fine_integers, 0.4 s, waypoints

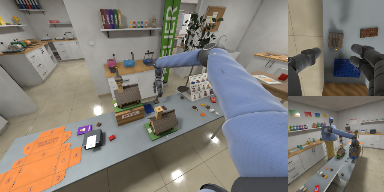R 959 -362 124, -2 0 -100, -99 -15 2, 66, tips 0 -45 176, 15 43 178, -15 43 178. Base. Camera 143 -26 763, 77 -18 -61, -23 -97 0
95925,-36200,12404,23761,-20370,-172,6635,0,-4538,17593,1517,4346,17786,-1517,4349,17782,0,0,0

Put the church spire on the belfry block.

95834,-36598,5285,23605,-20559,-217,6678,0,-4564,17597,1517,4354,17791,-1517,4384,17786,-3,-1,2
